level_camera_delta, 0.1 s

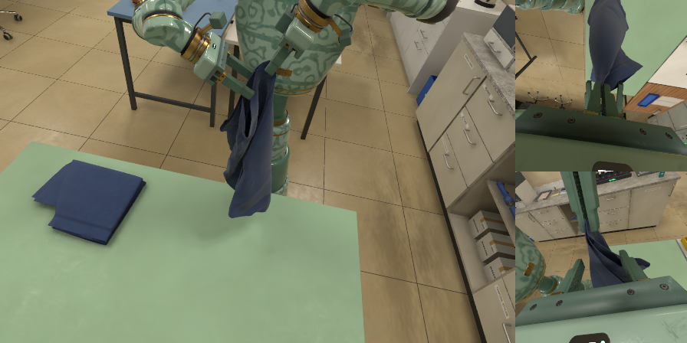R 35 394 620, 86 51 -1, -1 1 -100, 64. L 81 348 622, -40 91 10, -23 0 -97, 4. Base. Camera 1756, 10 74 67, 99 -14 0

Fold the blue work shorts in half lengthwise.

R505503501500500500500 L500499500500500500496 B500500500
